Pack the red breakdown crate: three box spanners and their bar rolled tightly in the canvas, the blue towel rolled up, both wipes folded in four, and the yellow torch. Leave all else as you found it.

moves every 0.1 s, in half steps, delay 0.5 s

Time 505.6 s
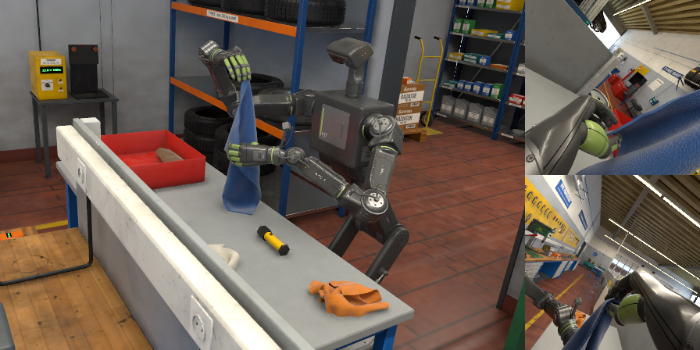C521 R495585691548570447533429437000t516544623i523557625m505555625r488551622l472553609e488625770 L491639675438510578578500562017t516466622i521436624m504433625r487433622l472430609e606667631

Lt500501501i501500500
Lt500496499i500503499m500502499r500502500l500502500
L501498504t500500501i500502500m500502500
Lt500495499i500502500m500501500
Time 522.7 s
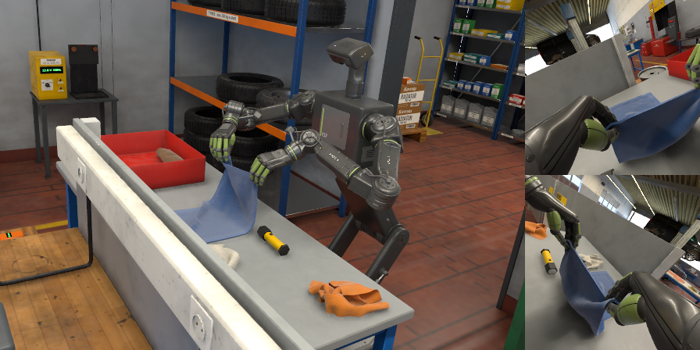C521 R483663702505594466463470412000t516545622i523557625m504556625r488551622l472553609e496652810 L513662656460591509581530551000t516456622i521442626m504446624r487449622l472446609e610651620

R521520514509500495500 L521522514504500489500
R509506505504500499500
hold
hold
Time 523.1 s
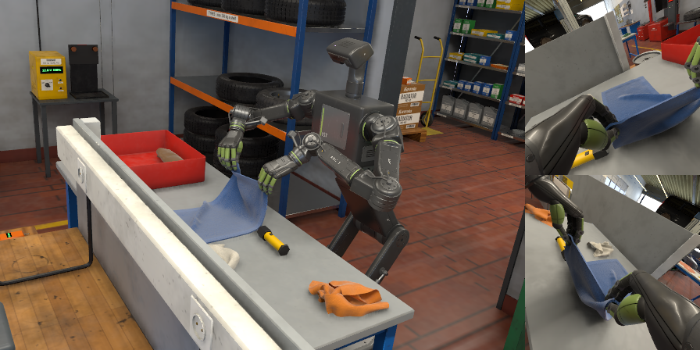C521 R492672707510597479462484409000t516545622i523557625m504556625r488551622l472553609e497652812 L521671661473595515583516553000t516456622i521442626m504446624r487449622l472446609e612652620

L503498500
hold
R500498500
hold
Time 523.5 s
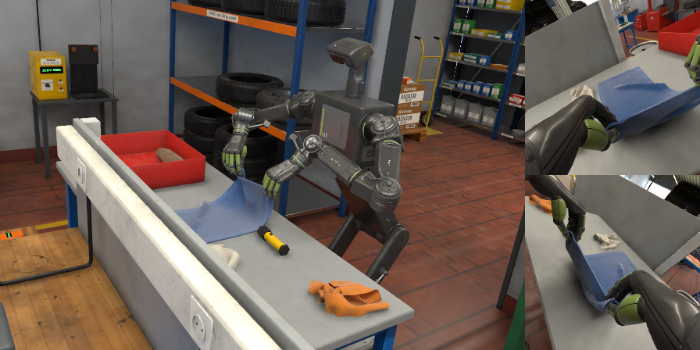C521 R495676710513598485462491408000t516545622i523557625m504556625r488551622l472553609e497653812 L525675663479596517584509553000t516456622i521442626m504446624r487449622l472446609e612653621

R500498500
R500498500
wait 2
R480470491490500503500 L478470489496500511500
R455444480479500509500e494484502 L455444477491500520500
